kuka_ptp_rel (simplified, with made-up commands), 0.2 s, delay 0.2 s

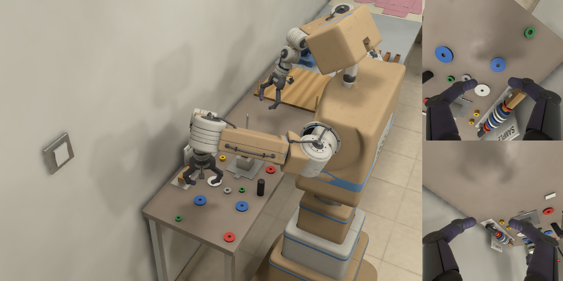R joints 113 58 -122 119 -48 1 4, 400 -266 141, 24 35 -90, -82 57 0, 56, tips 0 -37 135, 0 36 136. L joints 110 29 -126 102 -57 10 13, 409 241 100, 3 -6 -100, 85 53 -1, 52, tips 0 35 133, 0 -34 133. Torso joints 475. Base. Camera -219 1226 1275, 40 -66 -64, -87 -50 -2

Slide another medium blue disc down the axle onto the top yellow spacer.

R: PTP_REL {A1 -0.06, A2 0.00, A3 -0.02, A4 0.01, A5 0.05, A6 -0.06, A7 -0.03}
R: GRIP(55.8)
L: PTP_REL {A1 -0.60, A2 0.08, A3 0.64, A4 -0.84, A5 -0.93, A6 -0.03, A7 -0.94}
L: GRIP(52.2)
